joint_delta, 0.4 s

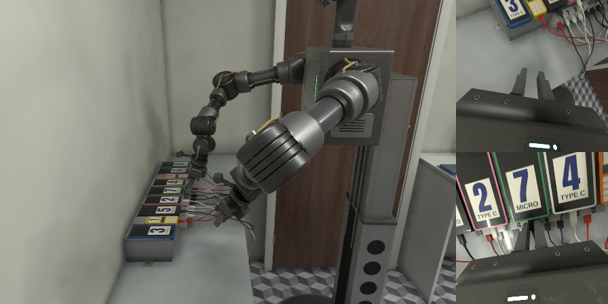R joints 80 12 -120 82 -48 -24 -26, 584 -116 895, 34 3 -94, 8 -100 0, 11. L joints 75 54 -123 130 -14 -46 -86, 421 225 964, 47 -33 -82, -57 -82 0, 22. Torso joints 895. Base. Camera 346 1080 1502, 6 -94 -34, -100 -6 0

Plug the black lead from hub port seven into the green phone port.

R501500502506497492509511 L416523519516620496343528 B500500500
